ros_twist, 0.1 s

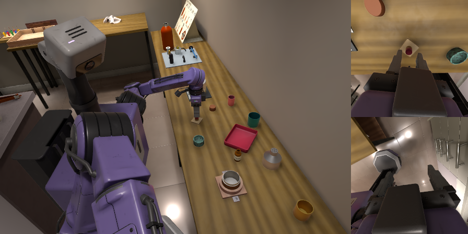R 328 -491 290, 0 0 -100, 0 -100 0, 94. L 324 461 62, 0 0 -100, 0 -100 0, 40. Base. Camera 337 -438 800, -11 76 -65, 99 6 -9

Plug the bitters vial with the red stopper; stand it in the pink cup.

right_twist: {linear: {x: 0.000, y: 0.000, z: 0.000}, angular: {x: 0.00, y: 0.00, z: 0.00}}
right_gripper: {position: 0.094}
left_twist: {linear: {x: -0.003, y: 0.005, z: -0.020}, angular: {x: 0.00, y: 0.00, z: 0.00}}
left_gripper: {position: 0.040}
cmd_vel: {linear: {x: 0.000, y: 0.000}, angular: {z: 0.00}}
